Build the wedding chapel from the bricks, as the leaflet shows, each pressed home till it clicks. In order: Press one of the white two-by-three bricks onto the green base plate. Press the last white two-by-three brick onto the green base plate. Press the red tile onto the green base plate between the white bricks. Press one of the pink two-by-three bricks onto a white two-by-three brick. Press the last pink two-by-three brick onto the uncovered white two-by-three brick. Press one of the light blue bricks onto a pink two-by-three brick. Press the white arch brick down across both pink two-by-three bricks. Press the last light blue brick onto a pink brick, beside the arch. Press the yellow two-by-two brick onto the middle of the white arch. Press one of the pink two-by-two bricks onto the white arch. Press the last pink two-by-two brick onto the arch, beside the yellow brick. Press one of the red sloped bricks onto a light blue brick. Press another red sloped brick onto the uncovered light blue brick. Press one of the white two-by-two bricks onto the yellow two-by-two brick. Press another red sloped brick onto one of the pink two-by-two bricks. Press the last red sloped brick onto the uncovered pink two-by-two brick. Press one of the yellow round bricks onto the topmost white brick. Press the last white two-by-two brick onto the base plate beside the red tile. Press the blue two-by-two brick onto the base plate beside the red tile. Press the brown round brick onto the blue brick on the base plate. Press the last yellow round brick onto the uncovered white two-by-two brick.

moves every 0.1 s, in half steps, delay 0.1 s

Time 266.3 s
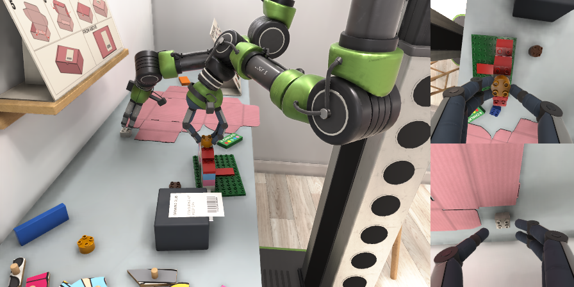C530 R436615492459591502497500400044t500469645i512530646m488530646e542541478 L500598436504600497401504490023t500520644i512478646m488481646e556543363

Lt500503500i500497500m500497500
Lt500503500i500496500m500496500
Lt500507501i500494500m500492500
L502498500i500496500
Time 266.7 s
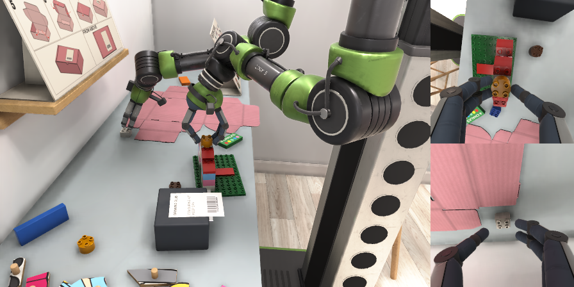C530 R436615492459591502497500400044t500469645i512530646m488530646e542541478 L500599436504600497401504490032t500524644i512474646m488477646e556543363

Lt500505501m500495500
Lt500503501m500497501
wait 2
R498510498
R497522497
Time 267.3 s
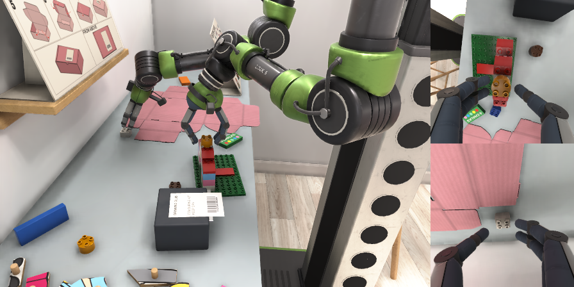C530 R436615492459591502497500400044t500469645i512530646m488530646e542541478 L500599436504600497401504490041t500530645i512471646m488471647e556543363

R490532498
R486536499
R484536498
R486534499
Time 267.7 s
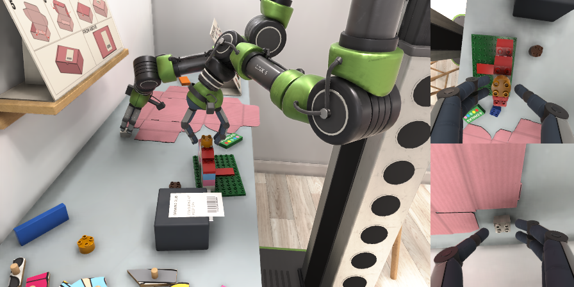C530 R435620492460591502497500400044t500469645i512530646m488530646e537540478 L500599436504600497401503490041t500530645i512471646m488471647e556543363

R490522500
hold
hold
Rt500504500i500496500m500496500
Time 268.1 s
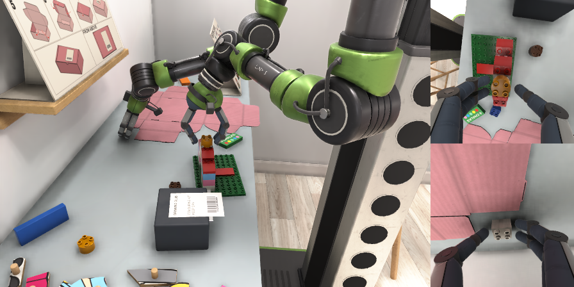C530 R433624491459591502497500400044t500469645i512530646m488530646e535539478 L500599436504600497401503490041t500530645i512471646m488471647e556543363

Rm500495500
Rt500504500i500495500
Rt500504500i500495500m500495500
Rt500504500m500496500
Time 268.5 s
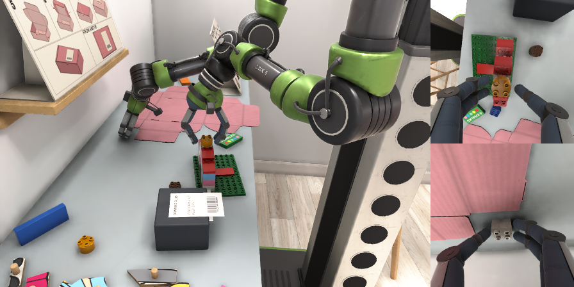C530 R433624491459591502497500400035t500473645i512526646m488525646e535539478 L500599436504600497401504490041t500530645i512471646m488471647e556543363

Rt500501500i500499500m500501500
Rt500505499i500496499m500496499
Rt500511497i500491498m500491498
Rt500510497i500492498m500491498
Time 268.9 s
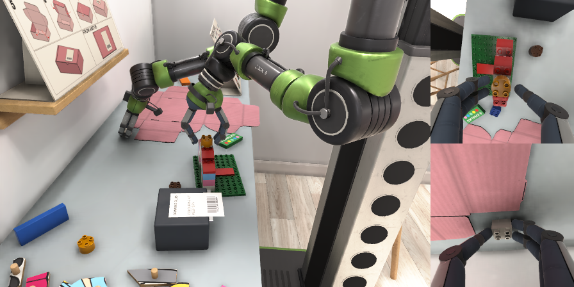C530 R433624492460591502497500400030t500476645i512523646m488523646e535539478 L500599436504600497401504490041t500530645i512471646m488471647e556543363

Rt500506498i500495499m500494499
Rt500506498i500495499
Rt500507498m500494498
Ri500494498m500493498
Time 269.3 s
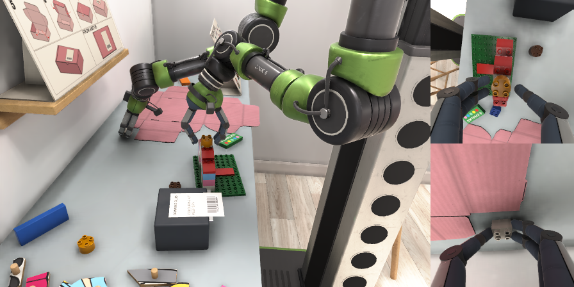C530 R433624492459591502497500400027t500477644i512522646m488522646e535539478 L500599436504600497401503490041t500530645i512471646m488471647e556543363

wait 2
R508484500
R517470496
R537460482
R553458465
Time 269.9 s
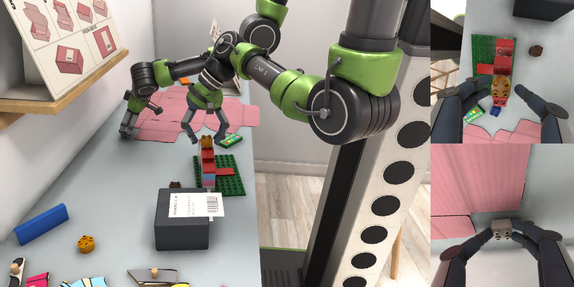C530 R434621491459591502497500400027t500477644i512522646m488522646e538540478 L500599436504600497401504490041t500530645i512471646m488471647e556543363

R568470444
R576484429t500508498i500493499m500492498
R578496421t500509498
R572506426
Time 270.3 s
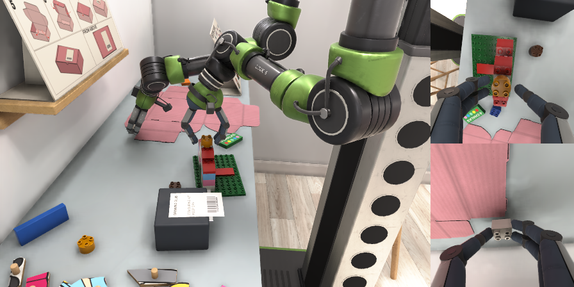C530 R445617483459591502497501400027t500477644i512522646m488521646e550542478 L500599436504600497401503490041t500530645i512471646m488471647e556543363

R552518444498500500500i500493498
R532530468t500507498m500493498
R514534485t500506498i500494498m500494498
R507534495t500504499i500496499m500496499
